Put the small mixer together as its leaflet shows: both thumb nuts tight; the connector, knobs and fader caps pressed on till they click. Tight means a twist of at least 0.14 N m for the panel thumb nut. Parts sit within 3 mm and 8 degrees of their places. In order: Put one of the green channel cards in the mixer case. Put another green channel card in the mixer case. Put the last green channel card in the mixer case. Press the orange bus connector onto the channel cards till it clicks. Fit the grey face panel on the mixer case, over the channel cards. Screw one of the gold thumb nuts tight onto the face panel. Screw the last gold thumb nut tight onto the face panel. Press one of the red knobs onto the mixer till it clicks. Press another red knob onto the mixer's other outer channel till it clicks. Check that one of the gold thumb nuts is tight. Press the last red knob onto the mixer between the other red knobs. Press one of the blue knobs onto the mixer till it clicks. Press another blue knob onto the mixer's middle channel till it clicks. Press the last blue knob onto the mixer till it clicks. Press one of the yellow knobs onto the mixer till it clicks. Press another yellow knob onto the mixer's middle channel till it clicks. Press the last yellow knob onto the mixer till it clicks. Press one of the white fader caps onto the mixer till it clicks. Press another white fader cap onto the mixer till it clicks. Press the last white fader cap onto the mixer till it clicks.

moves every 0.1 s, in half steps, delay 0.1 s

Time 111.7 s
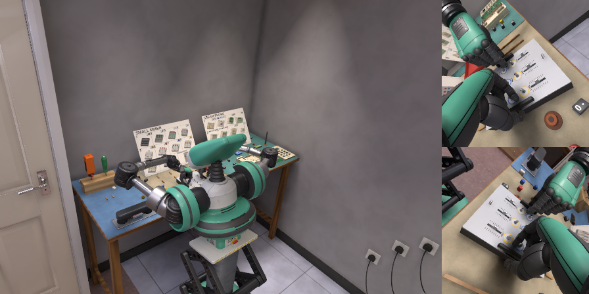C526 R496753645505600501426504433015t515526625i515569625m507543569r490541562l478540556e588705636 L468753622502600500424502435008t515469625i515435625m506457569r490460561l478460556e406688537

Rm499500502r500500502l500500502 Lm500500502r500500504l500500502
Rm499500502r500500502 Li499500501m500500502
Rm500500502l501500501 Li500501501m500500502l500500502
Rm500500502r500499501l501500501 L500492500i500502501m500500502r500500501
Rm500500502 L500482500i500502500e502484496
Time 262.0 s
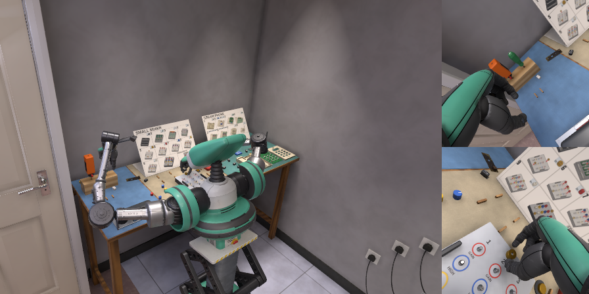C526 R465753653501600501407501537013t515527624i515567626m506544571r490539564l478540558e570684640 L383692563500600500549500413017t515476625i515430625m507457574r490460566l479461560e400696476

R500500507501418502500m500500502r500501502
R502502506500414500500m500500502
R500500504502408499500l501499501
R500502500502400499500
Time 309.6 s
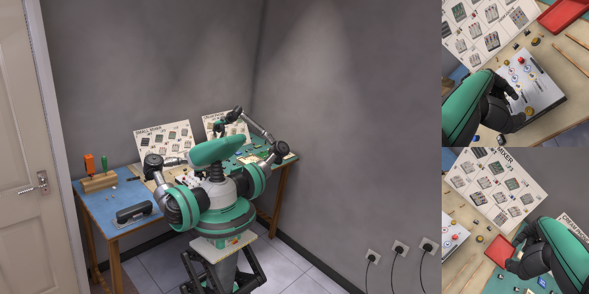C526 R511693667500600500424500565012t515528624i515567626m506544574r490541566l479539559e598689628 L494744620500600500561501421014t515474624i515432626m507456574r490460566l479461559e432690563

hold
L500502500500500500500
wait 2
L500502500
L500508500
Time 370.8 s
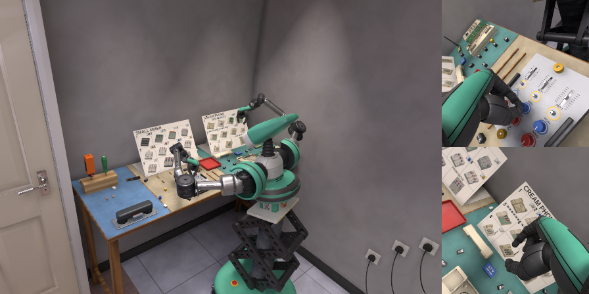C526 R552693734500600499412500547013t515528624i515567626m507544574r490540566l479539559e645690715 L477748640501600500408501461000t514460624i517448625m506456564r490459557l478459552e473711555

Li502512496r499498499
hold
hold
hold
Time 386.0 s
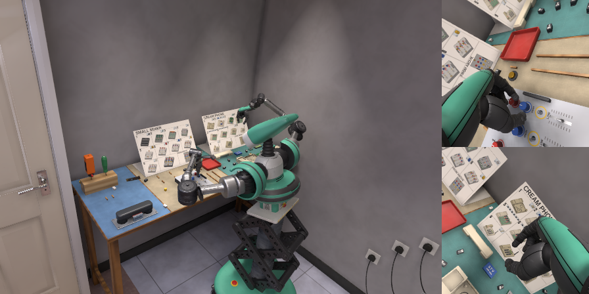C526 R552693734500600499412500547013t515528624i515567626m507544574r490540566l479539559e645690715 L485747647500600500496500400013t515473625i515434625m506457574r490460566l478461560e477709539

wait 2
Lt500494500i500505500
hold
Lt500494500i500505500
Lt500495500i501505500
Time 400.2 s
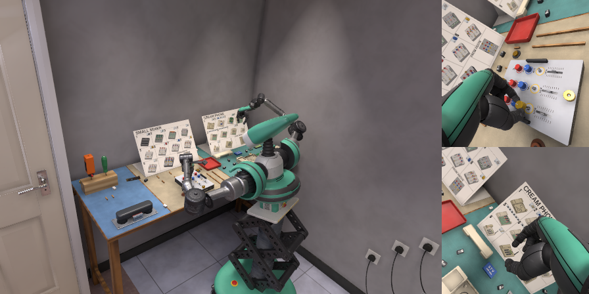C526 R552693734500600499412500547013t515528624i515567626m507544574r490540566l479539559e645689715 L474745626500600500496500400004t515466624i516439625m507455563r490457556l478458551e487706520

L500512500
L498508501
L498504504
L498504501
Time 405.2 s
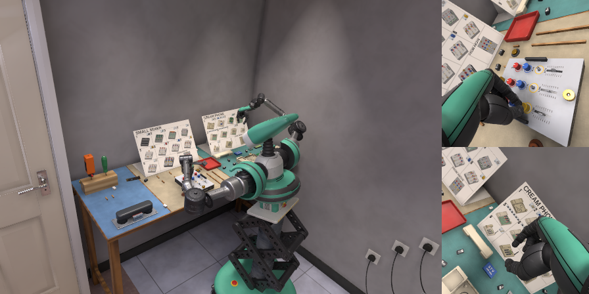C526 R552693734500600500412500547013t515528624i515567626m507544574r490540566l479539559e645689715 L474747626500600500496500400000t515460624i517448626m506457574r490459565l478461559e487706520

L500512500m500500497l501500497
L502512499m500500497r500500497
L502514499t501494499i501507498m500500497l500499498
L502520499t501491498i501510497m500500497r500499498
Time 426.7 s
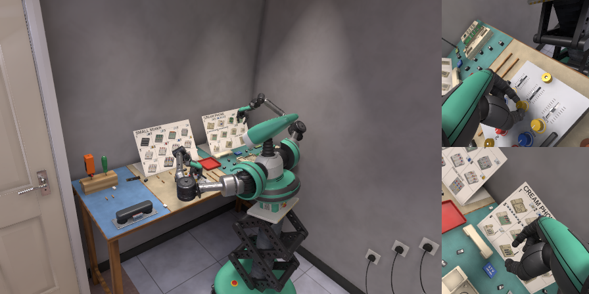C526 R552693734500600499412500547013t515528624i515567626m507544574r490540566l479539559e645690715 L482750634501600501409501459004t515466624i515440626m507455563r490457556l478458551e475709547

Lt500499500i500501500
Lt500501500i500499500
Lt500502500i500498500
Lt500502500i500498500
Lt500503500i499497500
Lt500503500i499496500m500500502r500501502l500501501
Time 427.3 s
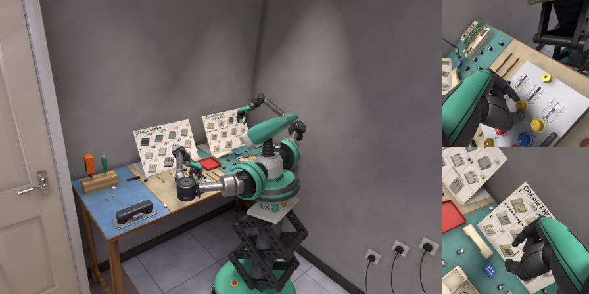C526 R552693734500600499412500547013t515528624i515567626m507544574r490540566l479539559e645690715 L482750634501600500409501459008t515469624i516437626m507455563r490457556l478458551e475709547

Lt500503500m500502504r500502504l501502503
Lm500502508r500503505l501502505
Lm500501504r500501506l500500504
Lm500500502l500500502
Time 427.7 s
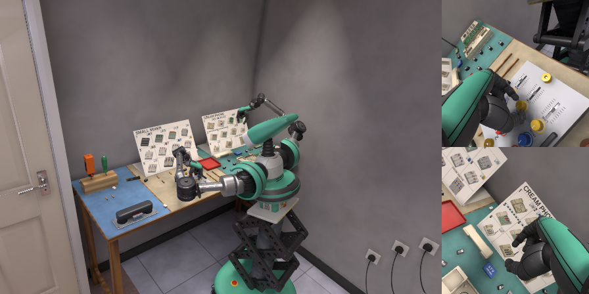C526 R552693734500600499412500547013t515528624i515567626m507544574r490540566l479539559e645690715 L482750634501600500409501459012t515472624i515433626m507457567r490459560l479460554e475709547

Lm500500502r500500504l500500502
L500494500r500500502
L500488500498500501500r500500502l500500502
L500484500m499500502
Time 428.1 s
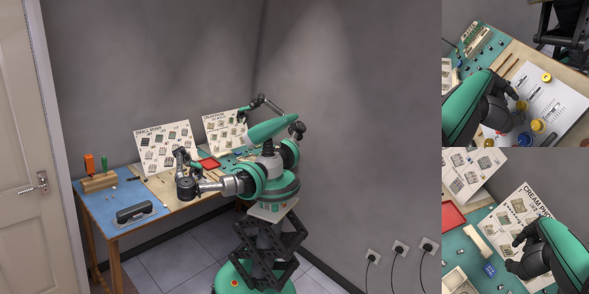C526 R552693734500600499412500547013t515528624i515567626m507544574r490540566l479539559e645690715 L482750634501600500409501459012t515472624i515433626m507457570r490460565l478460557e475709547

L501484502m499500502
L501486502m500500502l501500501
Lm500500502
Lm500499502
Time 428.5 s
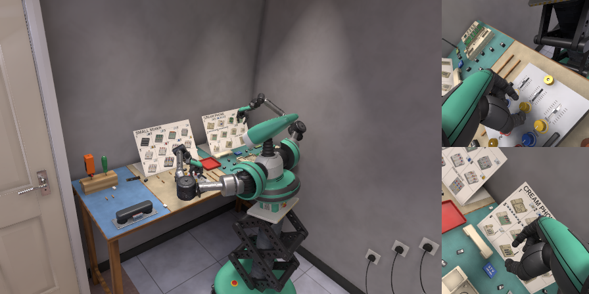C526 R552693734500600499412500547013t515528624i515567626m507544574r490540566l479539559e645690715 L482747635500600500409500459012t515472624i515433626m506457572r490459566l478460559e474708547

hold
hold
Lt500495500i501507499
hold
Li501506500
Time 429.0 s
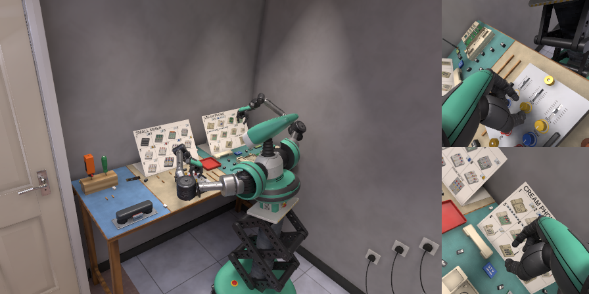C526 R552693734500600499412500547013t515528624i515567626m507544574r490540566l479539559e645690715 L482747635500600500409500459008t515470624i515437625m506456574r490459566l479460559e474708547

Lt500496500i500504500
Lt500496500i500504500
Lt500496500i500505500
Lt500496500i501505500
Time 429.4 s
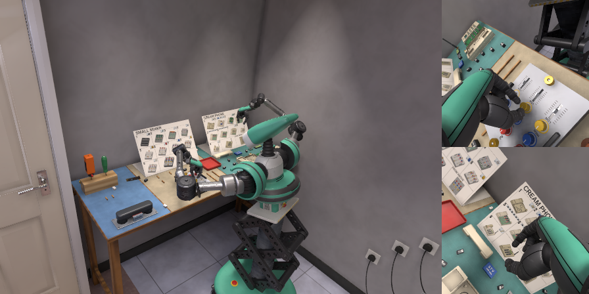C526 R552693734500600499412500547013t515528624i515567626m507544574r490540566l479539559e645690715 L482747635500600500409500459001t515465624i516442625m506456574r490459566l479460559e474708547

Lt500496500i501505500
Lt500496500i501505500
Lt500495500
L502500499t500498499i500503499
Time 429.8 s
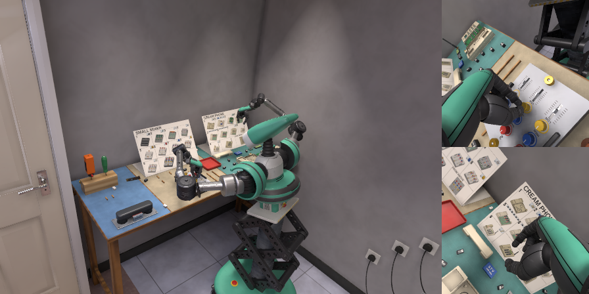C526 R552693734500600499412500547013t515528624i515567626m507544574r490540566l479539559e645690715 L482747635500600500409500459000t515461625i517447626m506456574r490459566l479460559e474708547

L502504499t501493498i501508498m500500499r500500499l500500499
L502508499t500495499i500504499m500500497r500500497l500500498
L502510499t501493498i501504498l500500498
L502512499i501506498m500500497r500500497l500500498
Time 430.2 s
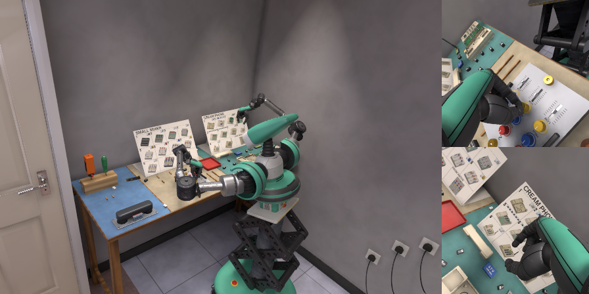C526 R552693734500600499412500547013t515528624i515567626m507544574r490540566l479539559e645690715 L482748634500600500409500459000t515460625i517449626m506456572r490459564l479460558e474708547

L500514500t501491497i502509497m500500497l500500498
L499518498t501490497i502511496m500500497r500500497l500499498
L499524498t501489497i502511496m500500497l500499498
L501526497t501488496i501512495m500500497r500500497l500499498
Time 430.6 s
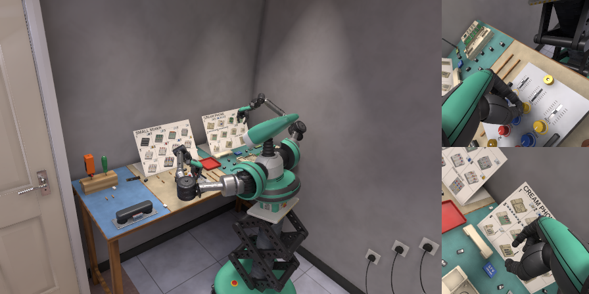C526 R552693734500600500412500547013t515528624i515567626m507544574r490540566l479539559e645690715 L483749635500600500409500459000t515459624i517449626m506456569r490459561l478460555e475708547

Lt501487496i501513495m500500497l500499498
L499520498i502513495m500500497r500499497l500499498
L497512499
L500504500m500499498l500500498
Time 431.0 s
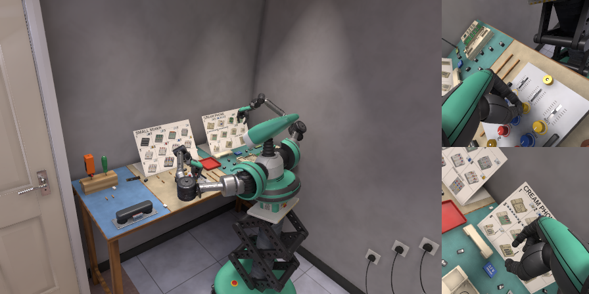C526 R552693734500600500412500547013t515528624i515567626m507544574r490540566l479539559e645690715 L483749634500600500409500459000t514459625i517449626m506456565r490459558l478458553e475709547

L500496500500500500500m500499498r499499499
L500492500
L500490500r500499499
L500492500t502490496i502511496
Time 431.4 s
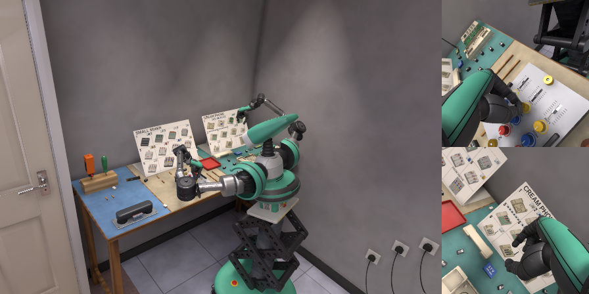C526 R552693734500600499412500547013t515528624i515567626m507544574r490540566l479539559e645690715 L482748634500600500409500459000t514459625i517449625m506455563r490458557l478458551e475709547

Lm500500501
hold
Lt502488496i502512496
Li502512495
Lt502488496m500500499
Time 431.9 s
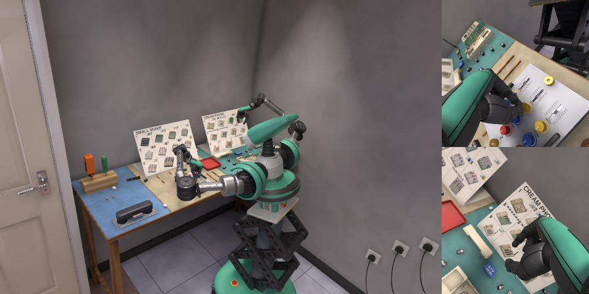C526 R552693734500600500412500547013t515528624i515567626m507544574r490540566l479539559e645690715 L482747635500600500409500459000t514459624i517449625m506455564r490457556l478459551e475708547

Lt502493497i501504498m500501502r500501502l501500501
Lt501505499i499491501m500501507r500501503l501502506
Lt501513500i499484501r500502508l500502505
Lt500514500i498485500m500500506r500501505l500502506
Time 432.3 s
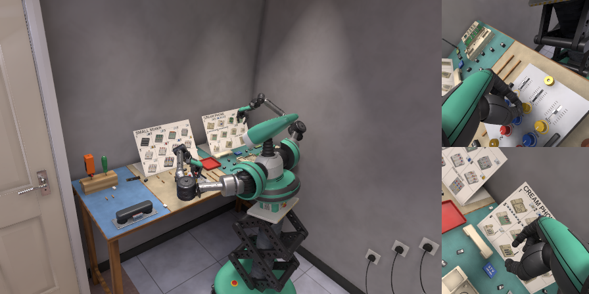C526 R552693734500600499412500547013t515528624i515567626m507544574r490540566l479539559e645690715 L482747634500600500409500459000t515460624i517448625m506456566r490458558l479459553e475708547

Lt500509500m500499503
Lm500500502r500500502l501500502
Lm500500502l501500501
Lr500500502
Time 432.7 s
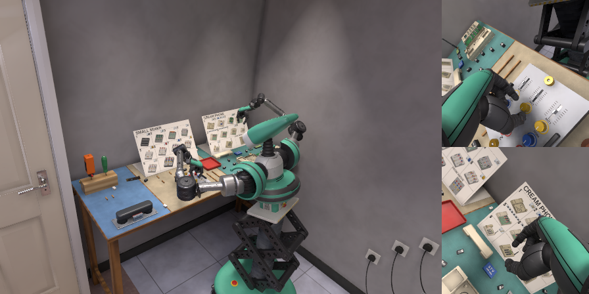C526 R552693734500600499412500547013t515528624i515567626m507544574r490540566l479539559e645690715 L482747634500600500409500459013t515473624i515433625m506456573r490460564l479461559e474708547

L499508498r500500502l500500501
L499516498e501498497
L499522498
L500518500
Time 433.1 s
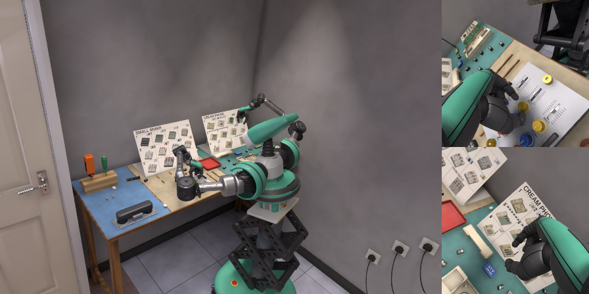C526 R552693734500600499412500547013t515528624i515567626m507544574r490540566l479539559e645690715 L482749634500600500409500459014t515474624i515433625m506456574r490460566l479461560e475708547

L502512499
Lt500499500
hold
L500500500
hold
Lt500497500i500503500
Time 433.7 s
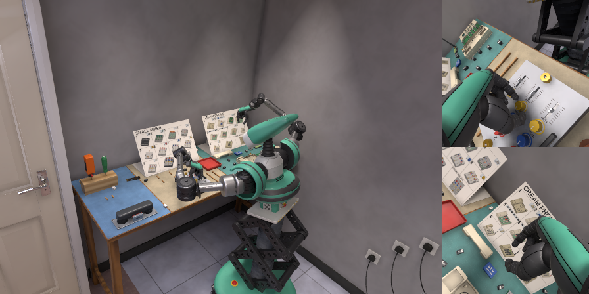C526 R552693734500600499412500547013t515528624i515567626m507544574r490540566l479539559e645690715 L482751634500600500409500459013t515473624i515433625m506456574r490460566l479461560e475709546

hold
Lt500497500i500504500
Lt500497500i500504500
Li500504500
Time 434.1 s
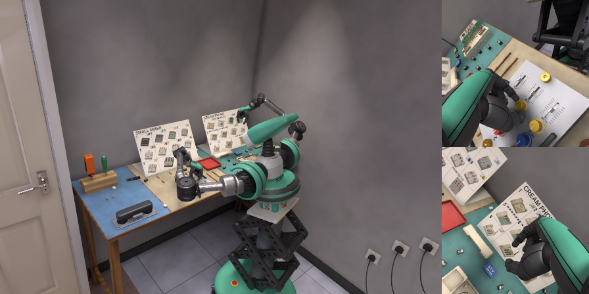C526 R552693734500600499412500547013t515528624i515567626m507544574r490540566l479539559e645690715 L482751634500600500409500459008t515470624i515436625m506456574r490460566l479461560e475709546

Lt500497500i501504500
Lt500499500i501504500
Lt500498499i500503499r500500499l500500499
Lt500496499i500505498m500501497r500500497l501500497
Lm500500497
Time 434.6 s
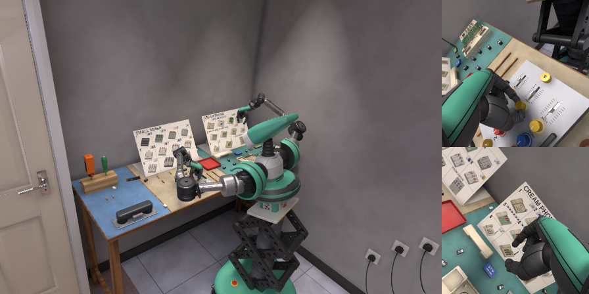C526 R552693734500600499412500547013t515528624i515567626m507544574r490540566l479539559e645690715 L482751634500600500409500459005t515468624i516440626m506456574r490460566l479461559e475709546

L500498500t501494499i501506499m500500497r500500497l501500497
L500496500m500500497r500500497
L500492500m500500497l500499498
L500488500m500500497r499499498
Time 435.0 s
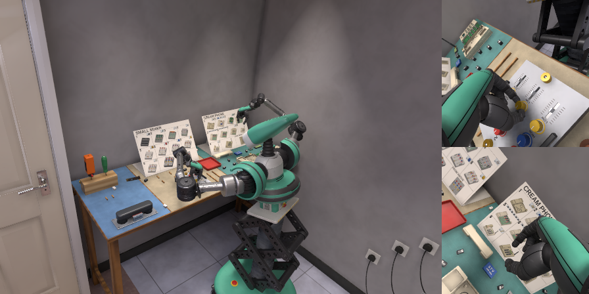C526 R552693734500600499412500547013t515528624i515567626m507544574r490540566l479539559e645690715 L482751634500600500409500459004t515468624i516440626m506456569r491460562l479461556e475709547

L500490500
Li501506498m500500498r500499498l500499499
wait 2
Lt500497499i500503499
L502494499t500499500i500500501m500500501r500500501
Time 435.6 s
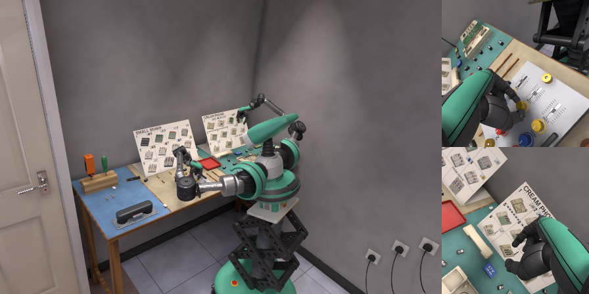C526 R552693734500600499412500547013t515528624i515567626m507544574r490540566l479539559e645690715 L482750634500600500409500459005t515468624i516440626m507456566r490459559l479459554e475709547

Lt500501500i500499500
Lt500502500i500499500
Lt500503500i500498499
Lt500504500i499494500m500500501r500500501l500501501
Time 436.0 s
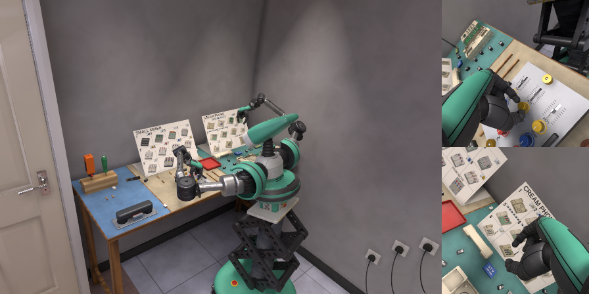C526 R552693734500600500412500547013t515528624i515567626m507544574r490540566l479539559e645690715 L483749634500600500409500459007t515469624i516439626m507456567r490459560l479459554e475708547

Lt500505500i499493500m500501503r500501503
Lt500503500m500502504r500502503l500500503
Lm500501504r500501503l500500503
Li500500499
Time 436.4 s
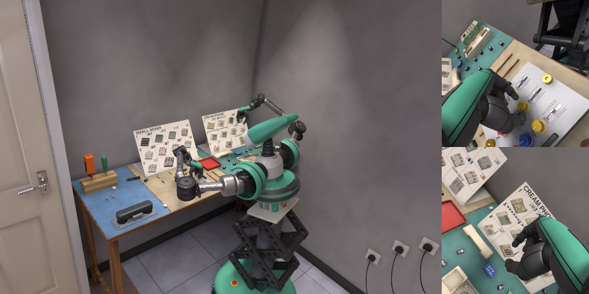C526 R552693734500600499412500547013t515528624i515567626m507544574r490540566l479539559e645690715 L482749634500600500409500459014t515474624i515432626m507457571r491460563l478460556e475708547

Lm500500502r500500502l500500502
Lm499499502
Lr500500502l501501502
hold
L500496500
L500488500
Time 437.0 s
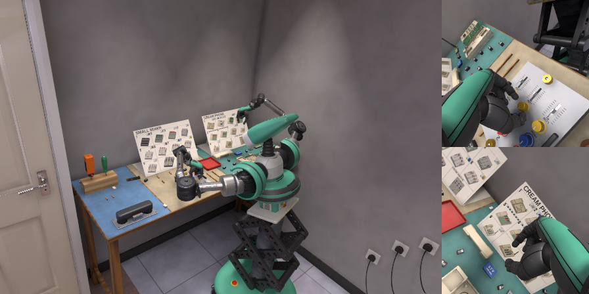C526 R552693734500600499412500547013t515528624i515567626m507544574r490540566l479539559e645690715 L483749634500600500409500459015t515474624i515432625m506457574r491460566l479461560e475708547

L500472500
L500452500
L500432500
L500414500e498470511
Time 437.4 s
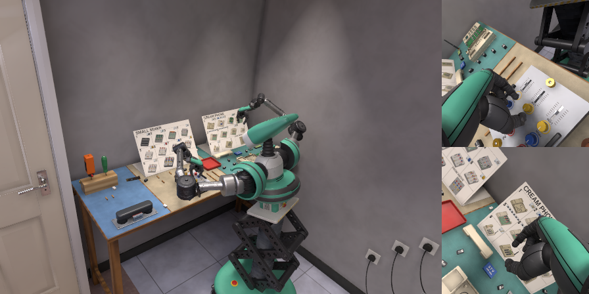C526 R552693734500600499412500547013t515528624i515567626m507544574r490540566l479539559e645690715 L482743634500600500409500459015t515474624i515432625m506456574r491460566l479461560e474707547

L500412500e497466514
L500420500e498470516
L500442500499500498500e499482513
L500460500e499486510
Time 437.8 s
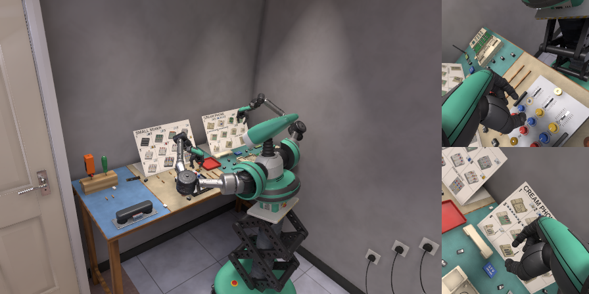C526 R552693734500600499412500547013t515528624i515567626m507544574r490540566l479539559e645690715 L482726634499600500409500459015t515474624i515432625m506456574r491460566l479461560e474701549

L502480499
hold
hold
L500500500
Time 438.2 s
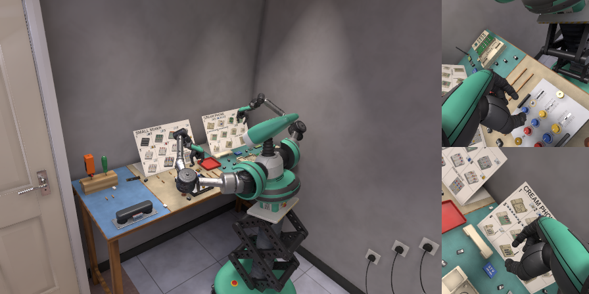C526 R552693734500600499412500547013t515528624i515567626m507544574r490540566l479539559e645689715 L482722634500600500409500459015t515474624i515432625m506456574r491460566l479461560e474699550

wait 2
B499502498
B497505493
B495510488
B494514483
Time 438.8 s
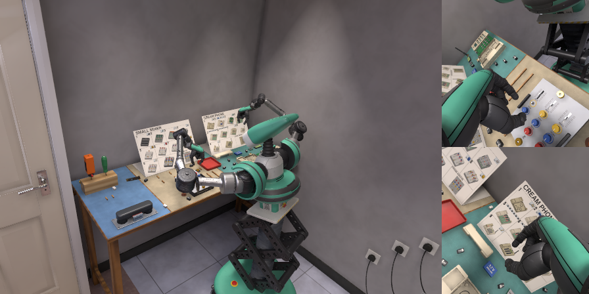C526 R553693734500600499413500549013t515528624i515567626m507544574r490540566l479539559e646689714 L483723635500600500408500461015t515474624i515432625m506456574r491460566l479461560e473699550

B492519478
B490523472
B488527467
B487530462
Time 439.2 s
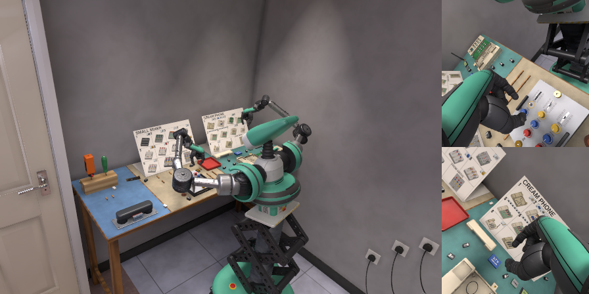C526 R560693728500600499416500554013t515528624i515567626m507544574r490540566l479539559e651689703 L483723633500600500406500467015t515474624i515432625m506456574r491460566l479461560e469699550

B486534458
B485538454
B483542450
B481545447
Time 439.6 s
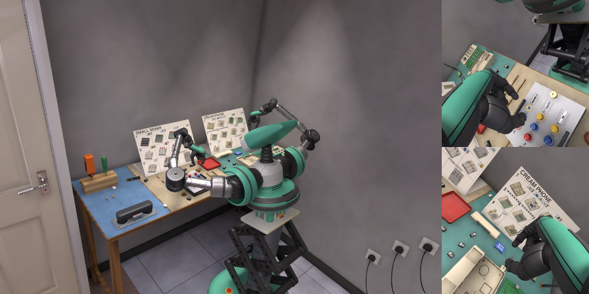C526 R572693716500600499423500564013t515528624i515567626m507544574r490540566l479539559e658689682 L484722632500600500402500478015t515474624i515432625m506456574r491460566l479461560e460699551

B480548443
B480550440
B480553437
B479555435
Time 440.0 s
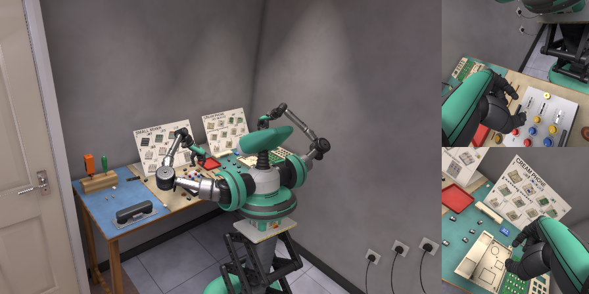C526 R585693697499600500434500576013t515528624i515567626m507544574r490540566l479539559e665689651 L485722628500600500400500494015t515474624i515432625m506456574r491460566l479461560e448699553

B478557432
B477558430
B477559429
B477559429
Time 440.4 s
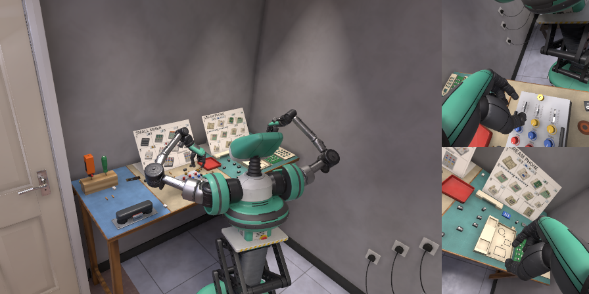C526 R596693674499600500450500587013t515528624i515567626m507544574r490540566l479539559e666689613 L485722625500600500401500514015t515474624i515432625m506456574r491460566l479461560e435699558

B477560428
B476561428
B476561428
B477559429
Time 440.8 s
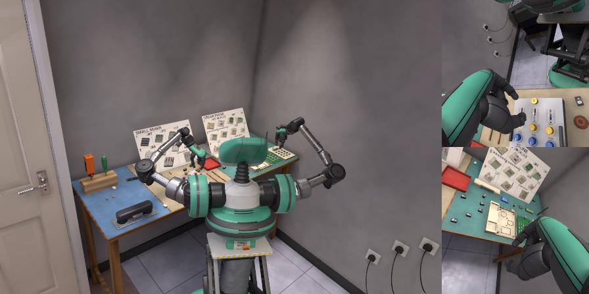C526 R603693647499600500468500595013t515528624i515567626m507544574r490540566l479539559e659689574 L484722622500600500406500533015t515474624i515432625m506456574r491460566l479461560e422699566

B478558429
B478557431
B478556433
B478554436
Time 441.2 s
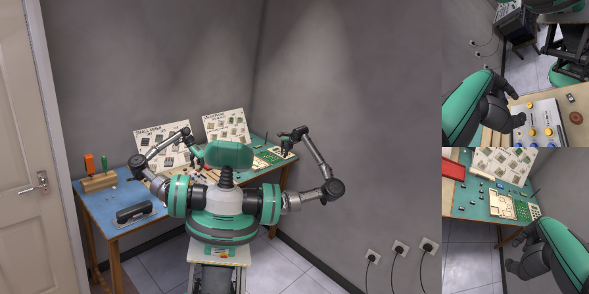C526 R605693620499600500488500599013t515528624i515567626m507544574r490540566l479539559e645689537 L483722619500600500414500551015t515474624i515432625m506456574r491460566l479461560e411699576

B479552438
B480550440
B481547443
B482544447
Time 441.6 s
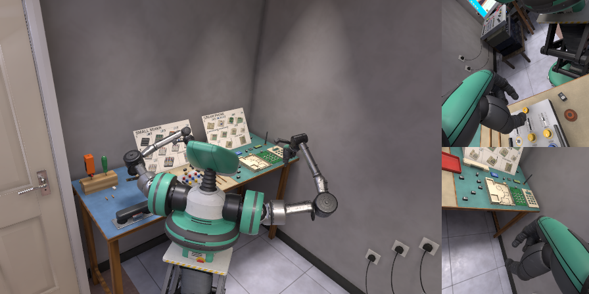C526 R601693596499600500505500600013t515528624i515567626m507544574r490540566l479539559e627689507 L481722616500600500424500565015t515474624i515432625m506456574r491460566l479461560e403699587

B483540452
B485537455
B486534460
B487530464
